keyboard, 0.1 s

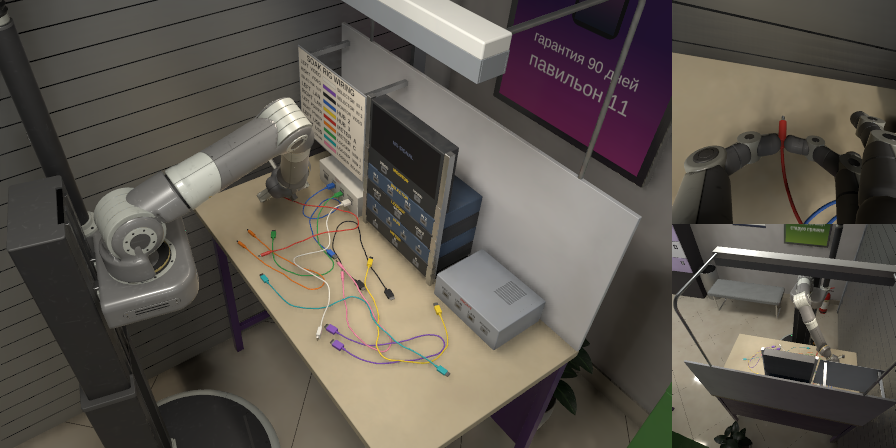R -202 1285 1523, -28 76 59, 82 -14 56, 3, tips 0 -16 158, 30 95 176, 0 10 160, -30 100 174. Camera 1338, 0 69 73, 100 0 0

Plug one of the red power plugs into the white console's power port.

> a7 r3 s5 k3 e3 l1 x3 middle 0 -1 -1 ring 0 -1 1
